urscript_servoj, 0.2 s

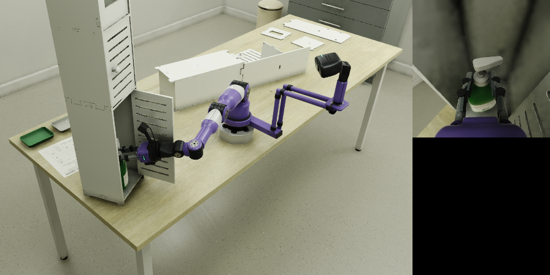R joints -20 76 28 74 11 14, 543 -63 165, 53 -81 -24, -83 -55 0, 30. Camera 1178 879 1043, -61 -54 -59, -68 74 2
servoj([-0.3515, 1.3181, 0.4891, 1.2872, 0.1867, 0.2377])
rq_move(162)

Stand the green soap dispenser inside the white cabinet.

servoj([-0.3483, 1.3394, 0.4807, 1.2797, 0.1801, 0.2498])
rq_move(192)
